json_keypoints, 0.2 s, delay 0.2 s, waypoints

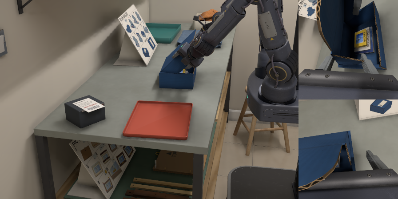R 479 -166 953, 68 2 -73, -1 -100 -4, 95. L 491 45 961, 52 -66 -54, -73 -2 -68, 67. Base. Camera 284 1783 1540, 19 -90 -40, -98 -19 -2
{"right": {"points": [397.2, -168.5, 1040.9, 479.8, -108.9, 955.2, 478.1, -224.0, 951.0]}, "left": {"points": [428.7, 123.7, 1025.7, 459.6, 43.9, 931.0, 523.1, 45.4, 990.5]}, "base": [0.0, 0.0, 0.000]}

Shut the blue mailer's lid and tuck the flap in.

{"right": {"points": [388.4, -170.1, 1050.9, 471.3, -110.5, 965.6, 469.3, -225.6, 960.9]}, "left": {"points": [429.5, 124.6, 1025.5, 461.2, 44.5, 932.0, 522.5, 45.9, 989.3]}, "base": [-0.2, 0.4, 0.000]}
